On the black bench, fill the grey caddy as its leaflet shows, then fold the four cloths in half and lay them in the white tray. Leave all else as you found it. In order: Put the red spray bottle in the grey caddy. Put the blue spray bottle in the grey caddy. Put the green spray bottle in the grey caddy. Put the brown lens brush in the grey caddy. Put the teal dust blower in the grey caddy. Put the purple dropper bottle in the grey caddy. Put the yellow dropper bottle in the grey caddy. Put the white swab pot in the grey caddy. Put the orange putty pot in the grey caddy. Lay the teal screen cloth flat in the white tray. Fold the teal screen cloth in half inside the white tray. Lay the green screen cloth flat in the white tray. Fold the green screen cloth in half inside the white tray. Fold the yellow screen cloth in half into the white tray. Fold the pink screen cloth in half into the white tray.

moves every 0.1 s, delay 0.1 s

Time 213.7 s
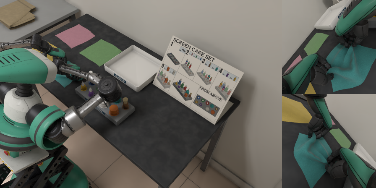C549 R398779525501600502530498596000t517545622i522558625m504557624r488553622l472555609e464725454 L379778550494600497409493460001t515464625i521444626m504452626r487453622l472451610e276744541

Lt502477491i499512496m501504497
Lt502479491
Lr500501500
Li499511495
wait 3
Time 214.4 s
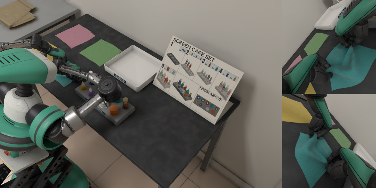C549 R398779525501600502530498596000t517545622i522558625m504557624r488553622l472555609e464725454 L379778550494600497409493460000t515459624i521447625m504451625r487453622l472451610e276744541

R500500500 L500499500500500499500
R501498501 L499498500501501499500
R501496502 L498496500501501498500
R501494502 L498495500501501498500
R501493501 L498494500501502497500
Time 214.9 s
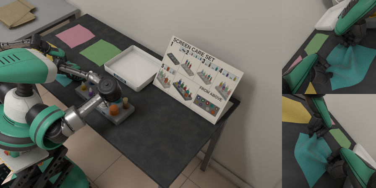C549 R399778525501600501530499595000t517545622i522558625m504556624r488553622l472555609e464724454 L379778550495600498408495461000t515459624i521447625m504451625r487453622l472451610e275744540

R501493501 L498494500501502497500
R501493501 L498494500501501498500
R501493501 L498495500501502498500
R502493501 L498495500501502498500
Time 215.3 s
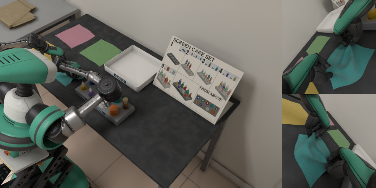C549 R399776526501600501530499596000t517545622i522558625m504555624r488553622l472555609e464724454 L378775550499600500407499463000t515459624i521447625m504451625r487453622l472451610e273744538

R501492501500501500500 L498493500500501498500
R501489501500502501500 L499489500499499498500
R501486501501502502500 L499486500499497498500
R502485500501502502500 L499485500498497499500
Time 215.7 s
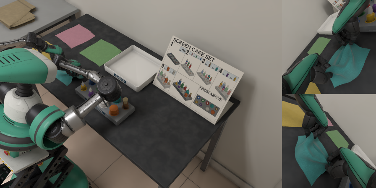C549 R400772526500600501531499595000t517545622i522558625m504555624r488553622l472555609e464723453 L377772550502600500407502464000t515459624i521447625m504451625r487453622l472451610e271744537

R501484499500502502500 L499484500498497500500
R501484500500503502500 L499484501498496500500
R501484500501503502500e499493498 L499484501498496499500
R501484500501502502500e499492496 L499484501498496499500e501496501
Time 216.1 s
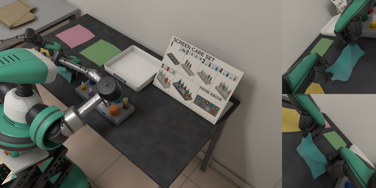C549 R400766527497600502534499594000t517545622i522558625m504555624r488553622l472555609e464721452 L377766551503600497409502459000t515459624i521447625m504451625r487453622l472451610e272743538

R501484500501502502500i498489496 L499484500498496499500e504498503
R501485500500503502500 L500485500497496500500
R501484501500503502500 L500485501498497500500
R501484500501502502500 L499484501498497499500
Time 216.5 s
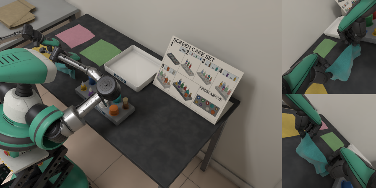C549 R401759527494600503538499593000t516545622i521558625m504555624r488553622l472555609e464719451 L377759551504600494411501454000t515459624i521447625m504451625r487453622l472451610e274742539

R501484499501502502500 L499484500498496499500
R501484499500502503500 L499484500498496499500
R501485500500502502500 L499484500498497499500
R500488500501502502500 L500487500498497500500
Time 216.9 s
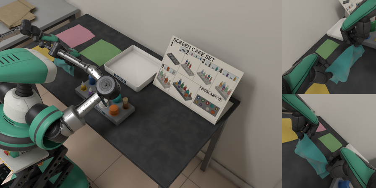C549 R401752527491599504541500591000t516545622i521558625m504555624r488553622l472555609e463717450 L377752551506599492414501449000t515459624i521447625m504451625r487453622l472451610e275740540

R500491500e497493498 L500491500499498500500
R501495500500501500500e498494498 L500495500
L499498500
hold
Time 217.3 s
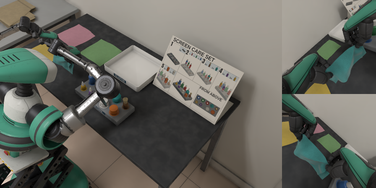C549 R401748527489599505543500590000t516545622i521558625m504555624r488553622l472555609e463715449 L377748551507599490415500447000t515459624i521447625m504451625r487453622l472451610e277740541

hold
hold
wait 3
R506498504 L506498504
R513496509501500499500 L513497509501499499500
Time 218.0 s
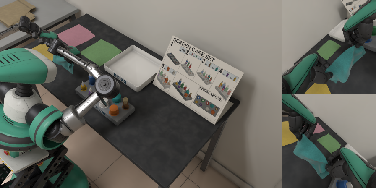C549 R401748527490599505543500590000t516545622i521558625m504555624r488553622l472555609e463715449 L377748551507599490415501447000t515459624i521447625m504451625r487453622l472451610e277740541

R521495514502500499500 L521496515502500498500
R526495518503500498500 L526495518503500497500e520494512
R528494520503500497500 L528494520503500497500
R529493520503500497500 L528493520503500497500
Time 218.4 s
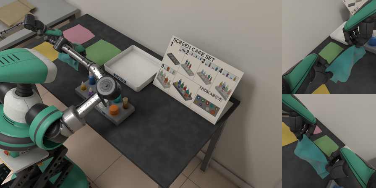C549 R409747533491599507543497590000t516545622i521558625m504555624r488553622l472555609e464716448 L385747557509599492416504447000t515459624i521447625m504451625r487453622l472451610e283738545

R528492520504500497500e503501496 L528493520503500497500
R528494519504500497500e503501496 L529493520504500497500
R529494519503500497500e502503499 L529493520504499497500
R529495518503500498500e502503499 L529495519503499497500
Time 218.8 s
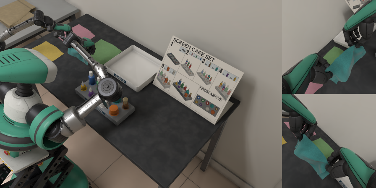C549 R420744541495599512542492590000t516545622i521558625m504555624r488553622l472555609e465718447 L395745565512599496416508447000t515459624i521447625m504451625r487453622l472451610e294736550

R530495517503500498500 L529496518503500497500
R530494515504500497500 L530495515504500497500
R531496512504500497500 L531495512504500497500
R532497509504501497500 L532496510504500496500
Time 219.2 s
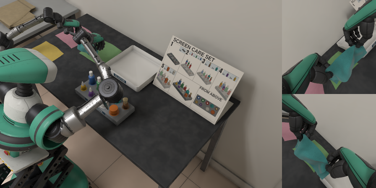C549 R433742549498599515542487590000t516545622i521558625m504555624r488553622l472555609e466719447 L408742573516599500416513447000t515459624i521446625m504451625r487453622l472451610e305735553

R533498507503501497500 L533498508504500496500
R533498505503500497500 L533499506504499496500
R534498503504500497500 L534499504504499496500
R535499501504500496500e508505487 L535499501504500496500e526497500
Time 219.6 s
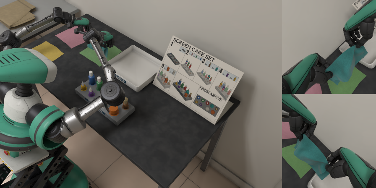C549 R448741553503598521542480589000t516545622i521558625m504555624r488553622l472555609e469722445 L424741578521598506417521448000t515459624i521446625m504451625r487453622l472451610e316734555

R535500499504500496500e509505488 L535500499504500497500e524495498
R535500499504500497500e507505488 L535500499504500497500
R536501499504500497500 L535500499504500496500
R536500499504500496500 L535501499504500496500
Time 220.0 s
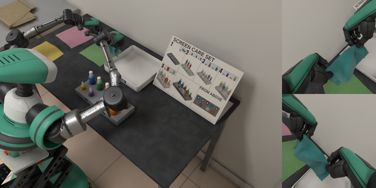C549 R464741554508596526540473587000t516545622i521558625m504555624r488553622l472555609e472724440 L439741578525596511418527449000t515459624i521446625m504451625r487453622l472451610e328733554

R535500499504500496500 L536500500504500496500
R535500499504500497500 L536500500504499496500
R536501498504500497500 L535501499504499496500
R536501498504500497500 L535501499505500496500
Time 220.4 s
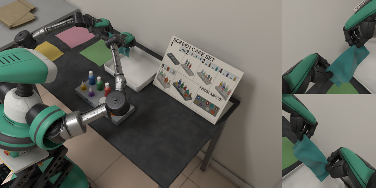C549 R479742554513594532539466586000t516545622i521559625m504555624r488553622l472555609e474728436 L455742578530594516420533451000t515459624i521446625m504451625r487453622l472451610e340733552

R535502499504500497500 L535501499505500496500
R534502499504500497500e503505495 L534503500504500496500
R530504499503500497500e502503496 L531505500503500496500e525499487
R527505500503500497500 L527506500503500497500
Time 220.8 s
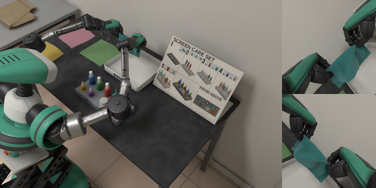C549 R492742554516592536537460584000t516545622i521559625m504555624r488553622l472555609e476731433 L468742578534592521421539453000t515459624i521446625m504451625r487453622l472451610e353733547

R523506500503500497500 L522504501504499497500
R521509500503500497500 L520509501503499497500
R520509501503500497500 L520509501503500497500
R520508501 L520509501503500497500
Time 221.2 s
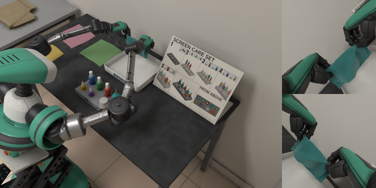C549 R505745554520589540535455582000t516545622i521559625m504555624r488553622l472555609e476733433 L480745578538589525423545454000t515459624i521446625m504451625r487453622l472451610e362734542

R520509500502500498500 L520509501503500497500
R519508500503500498500 L519509501503500498500
R516507500503500498500 L515508501502500498500
R511505500502500498500 L511505500
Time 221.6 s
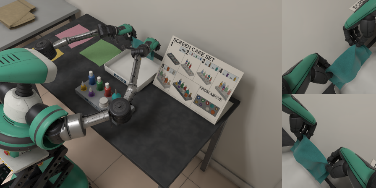C549 R514750555523587543534451580000t516545622i521559625m504555624r488553622l472555609e477737433 L489749579541587528425549457000t515459624i521446625m504451625r487453622l472451610e370736536

R505502500 L505502500501500499500
hold
hold
hold
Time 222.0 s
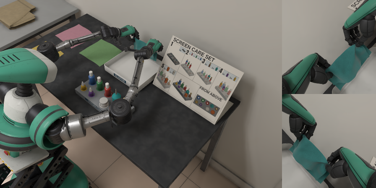C549 R517751555524586545533449580000t516545622i521559625m504555624r488553622l472555609e477738433 L492751579542586529425551457000t515459624i521446625m504451625r487453622l472451610e373737533

hold
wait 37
R501502500 L501502501
R502506501 L502506501
R504510501 L504510501
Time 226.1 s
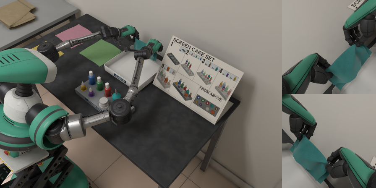C549 R517752555524586545533449580000t516545622i521559625m504555624r488553622l472555609e477738433 L492751579542586529425551457000t515459624i521446625m504451625r487453622l472451610e373737532

R504512501 L504513502
R504513501 L504514501
R502513500 L502513500
R500512498e501502495 L500512499
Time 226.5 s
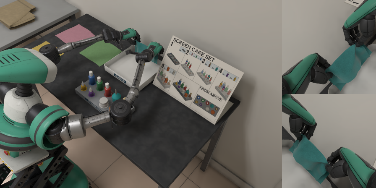C549 R519757556524586545533449580000t516545622i521559625m504555624r488553622l472555609e477740434 L494757580542586529425551457000t515459624i521446625m504451625r487453622l472451610e375739531

R498512496 L498512497
R496512495 L496512495
R495512494 L494511494
R494511493 L493511493
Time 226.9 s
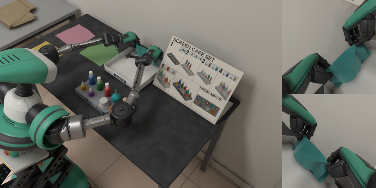C549 R518762555524586545533449580000t516545622i521559625m504555624r488553622l472555609e478742431 L494762579542586529425551458000t515459624i521446625m504451625r487453622l472451610e373742533

R493511492 L493511493
R493510492 L493510492e489502511
R493510492 L493509492500499500500
R493511491 L492509492
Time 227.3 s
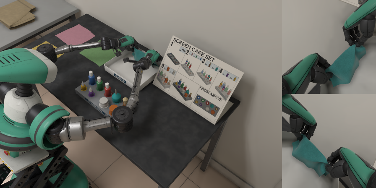C549 R515767551524586545533449579000t516545622i521559625m504555624r488553622l472555609e479744427 L490767575542586529425551457000t515459624i521446625m504451625r487453622l472451610e368744538

R492509491 L492509491500500500500
R492509491 L492509491
R492509491 L492509492
R492508491 L492508491
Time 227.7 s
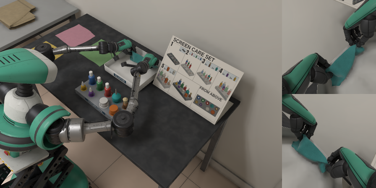C549 R512772547524586545533449580000t516545622i521559625m504555624r488553622l472555609e480746422 L487771571542586530426551457000t515459624i521446625m504451625r487453622l472451610e364746542

R492506491e501500490 L492506491
R492505491e501499491 L492504491
R492504491 L492504491
R494504492 L493504493
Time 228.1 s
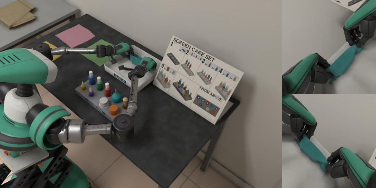C549 R508774544524586545533449580000t516545622i521559625m504555624r488553622l472555609e480747418 L484774568542586530426551457000t515459624i521446625m504451625r487453622l472451610e360748544

R495503494 L495503495
hold
L499499499
hold
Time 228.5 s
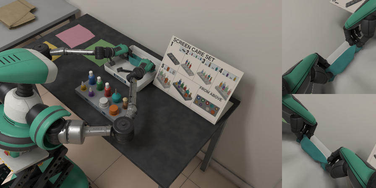C549 R507775542524586545533449580000t516545622i521559625m504555624r488553622l472555609e480748415 L482775566542586530425551457000t515459624i521446625m504451625r487453622l472451610e358749545

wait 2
R499499499 L499499499
R498499498 L498500498
R497499496 L497500497
R496500495 L496499496
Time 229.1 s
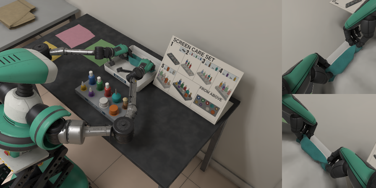C549 R506775541524586545533449580000t516545622i521559625m504555624r488553622l472555609e480748415 L482775565542586529425551457000t515459624i521446625m504451625r487453622l472451610e358749546

R496500495 L495499495
R496499495 L495499495
R496499496 L497500496
R497499497 L497500497
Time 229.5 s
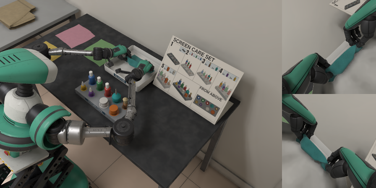C549 R504775539524586545533449580000t516545622i521559625m504555624r488553622l472555609e480748413 L480775563542586529425551457000t515459624i521446625m504451625r487453622l472451610e356750547

hold
hold
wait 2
Rt501511496i500489497m500498500 L500499500t502483493i500510496m500504497r500499500l500499500
Rt500502499i500494498m500501500r500503500l500503500 Lt501492497i500503498m500498499r500493500l499495500
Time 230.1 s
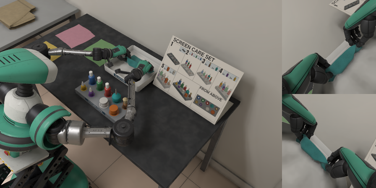C549 R504775539524586545533449580000t516545622i521559625m504555624r488553622l472555609e480748412 L479775563542586529425551457000t515459624i521446625m504451625r487453622l472451610e356750547

Rt499492502i500500499m500504501r500507500l500506500 Lt500504500i500496500m500491500r500488500l500491500
Rt499489502i500502500m500505501r500507500l500506500 Lt499508501i500494500m500490500r500490500l500488500
Rt499488502l501505500 Lt500510501i500494500m500491500r500492500l500493500
Rt500494501 Lt500506501m500496501l500495500
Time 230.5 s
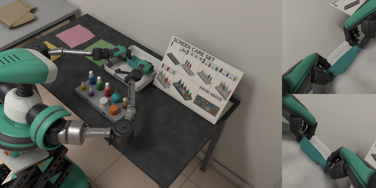C549 R504775539524586545533449580005t515539623i521558625m504558625r488559621l472560609e480748412 L480775563542586529425551457003t515461624i521443625m504443625r487443622l472442610e356750547

Lt500502500i500499500
hold
Rt500497500i500504500m500504500r500504500l500504500 Lt500503500i500497501m500496500r500496500l501496500
Li500496500
Rt500497500 Lt500503500i500497500
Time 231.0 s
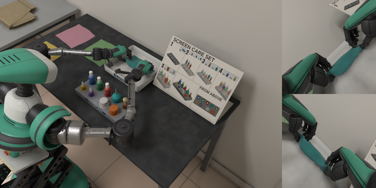C549 R504775539524586545533449580014t515532624i521561625m504561625r488561622l473564610e480748412 L480775563542586529425551457014t515468624i521439625m504438626r487438622l472436610e356750547

hold
Rt500496500i500504500m500504500r500504500l500503500 Lt500504500i500497500m500497500r500497500l500496500
Lr500497500
hold
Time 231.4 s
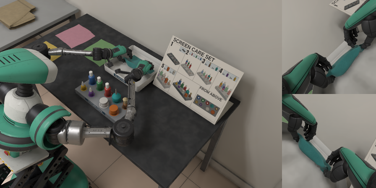C549 R504775539524586545533449580021t515529624i521565625m504565625r488565622l473567610e480748412 L480775563542586529425551457021t515471624i521435625m504435626r487435622l473433610e356750547

Li500499500
Rt500499500i500501500m500501500r500501500l500502500 Lt500501500i500498500m500499499r500498500
hold
R499499499 L499499499m500499500r500499500
R498499498 L498499498
R496499496 L496499496t500501500l500499500e497497501
R495499494 L495499494e495497502
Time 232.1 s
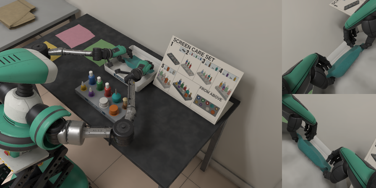C549 R504775538524586545533449580028t515526624i521568625m504568625r488569622l473571610e480748412 L479775563542586529425551457028t515474624i521432625m504431625r487431622l473430610e355750547

R494498493t500499500i500501500r500501500 L494498493e495498502
R493500493 L494499493
R494499494 L494498494
R494499493500501500500 L494499494
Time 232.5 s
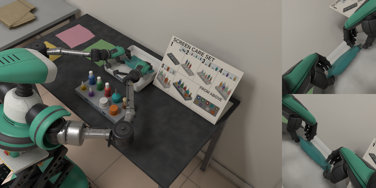C549 R502775536524586545533449580028t515525624i521569625m504568625r488569622l473571609e480748409 L477775560542586530425551457028t515475624i521431625m504431625r487431622l473429610e353749548

R494497493t501499500m500501500l500501500 L494497493t500501500i500499500m500499500r500499500l500499500
R493496493499500501500 L494495492499500501500
R493493493498500502500t500498500i500502500m500502500r500502500l500502500 L494492492498500502500t500502500i500498500m500498500r500498500l500498500
R493490493497500503500 L493490492497500502500
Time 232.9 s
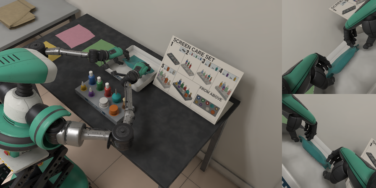C549 R499774533524586544534449579030t515524624i521569625m504569625r488570622l473571610e480748406 L475774558542586529425551457029t515475624i521431625m504431625r487431622l473429610e352749549

R493487493497500503500t500498500i500502500m500502500r500502500l500502500 L492487493497500503500t501502500i500498500m500498500r500498500l500498500
R491484494496499503500 L492485494496500504500
R490480496496500504500t500498500i500502500m500503500r500502500l500503500 L491480495496500504500t500503500i500498500m500498500r500498500l500497500e496485502
R489476498496500504500 L489476497496500504500t500502500m500498500r500498500e495483502
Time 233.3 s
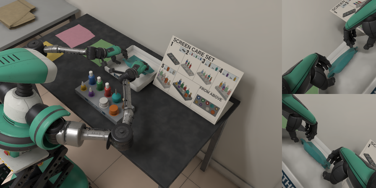C549 R496769530520589540536455582034t515522624i521571625m504571625r488572622l473574610e480745405 L471769554538589525423545454034t515477624i521429625m504429625r487428622l473426610e350746549

R488474499495500504500t500497500i500502500m500503500r500502500l500503500 L488475499495501504500t500503500i500497500m500497500r500497500l500497500e496484501
R488473499495500504500r500502500 L488473499495501504500e494485501
R488474499495500504500t500497500i500503500m500502500r500503500l500502500 L488473499495500504500t500503500i500497500m500498500r500498500l500498500e496486500
R488475499495500504500r500502500 L489474499496500504500t500502500e498487499
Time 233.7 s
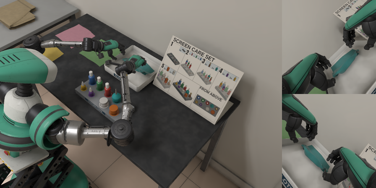C549 R491759529515593534538462584039t515520624i521574625m504574625r488574622l472577610e480741408 L466759553533593519421538452040t515480624i521426625m504426625r487425622l473423610e348739550

R490475499496500504500t500498500m500501500l500502500 L490476499496500504500t500502500m500498500r500498500l500498500e497488499
R491481499497500503500r500501500 L491482499497500503500e499490499
R495489499 L495489499498500502500
hold
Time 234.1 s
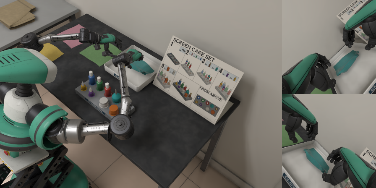C549 R486750529510595529540470587043t515518624i521576626m504576625r487576622l472579610e479736412 L462750553528595514419531450044t515482624i521424625m504424625r487423622l472421610e347734550

hold
hold
R503502503 L504502503
R507506507500500501500 L509506507499500499500
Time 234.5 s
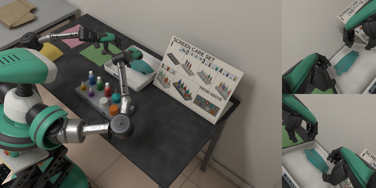C549 R486748529510595528540470587044t515517624i521576626m504576625r487577622l472579610e479736412 L462748553527595513419530450044t515483624i521424625m504423625r487423622l472421610e347733549

R513510511 L515510511
R517512514501499501500e500501507 L519512515499500499500
R518513515502499502500e500502509 L522513515499500499500
R518513514 L522514515498500498500
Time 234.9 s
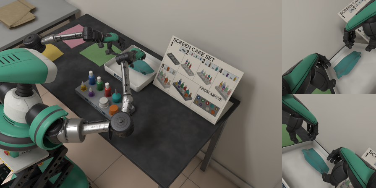C549 R490751532509596528540471587044t515517624i521576626m504576625r487577622l472579610e480737415 L466751556528595512419530450044t515483624i521424625m504423625r487423622l472421610e352735548

R517513514501500501500 L521514515
R517513515501500501500 L521514515499500498500
R518513515502500501500 L521513515499500498500
R518514514502500501500 L522513515499500498500
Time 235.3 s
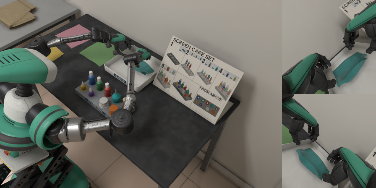C549 R497757538506595530540470587044t515517624i521576626m504576625r487577622l472579610e479739421 L476757563529595509419530449044t515483624i521424625m504423625r487423622l472421610e359739544

R517513514501500501500 L522514515499500498500
R517513514501500502500 L521514514499501498500
R515512513 L519513513
R512513511501500501500 L515514511499500499500e522499479
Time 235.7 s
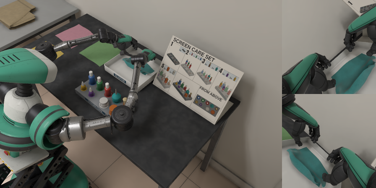C549 R506764546503595531541470586044t515517624i521576626m504576625r487577622l472579610e479742427 L486764570531595507419530449044t515483624i521424625m504423625r487423622l472421610e369741537

R508512507501500500500e499503506 L510513506e514499485
R504512503 L505510504e507501492
R502510501 L502510502e503503496
R501511501 L501511501
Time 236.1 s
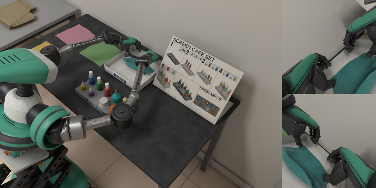C549 R509769549502595532541470586044t515517624i521576626m504576625r487577622l472579610e478743431 L491769573532595506420530449044t515483624i521424625m504423625r487423622l472421610e376741530

R500510501 L501510501
R500508501 L501508501
R500505500 L500505500
R499504500 L500504500
